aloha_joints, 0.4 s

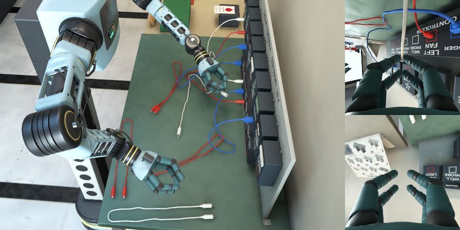R joints -28 103 -45 136 -43 -76 52, 351 -421 227, 87 -31 -38, 34 94 0, 18, tips 19 -17 131, 19 17 131, -19 17 131, -19 -17 131. L joints 18 42 -54 94 -70 11 16, 501 54 155, 56 -76 -34, 80 59 0, 2, tips 18 8 131, 19 -10 132, -19 -7 131, -19 5 130. Torso joints 901. Base. Camera 385 -908 1112, -5 64 -76, 100 8 0
[0.315, 0.726, -0.945, 1.639, -1.214, 0.189, 0.283, 0.02, 0.018, 0.008, 0.131, 0.019, -0.010, 0.132, -0.019, -0.007, 0.131, -0.019, 0.005, 0.130, -0.481, 1.797, -0.785, 2.374, -0.756, -1.333, 0.901, 0.16, 0.019, -0.017, 0.131, 0.019, 0.017, 0.131, -0.019, 0.017, 0.131, -0.019, -0.017, 0.131, 0.901, 0.000, 0.000, 0.000]

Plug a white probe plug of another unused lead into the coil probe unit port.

[0.789, 0.954, -1.591, 1.966, -0.590, -0.595, 0.132, 0.00, 0.018, 0.003, 0.129, 0.019, -0.002, 0.129, -0.019, -0.001, 0.129, -0.019, 0.001, 0.128, -0.482, 1.802, -0.786, 2.377, -0.755, -1.337, 0.904, 0.16, 0.019, -0.017, 0.131, 0.019, 0.017, 0.131, -0.019, 0.017, 0.131, -0.019, -0.017, 0.131, 0.901, 0.000, 0.000, 0.000]
